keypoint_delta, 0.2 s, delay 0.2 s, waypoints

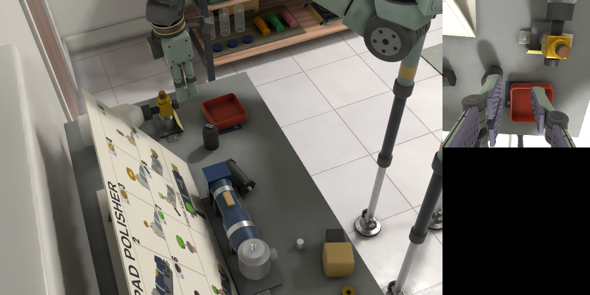R -133 725 848, 5 100 2, -39 0 92, 30. Camera 884, -5 74 68, 100 7 0

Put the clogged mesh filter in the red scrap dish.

R451506537489500494490501494
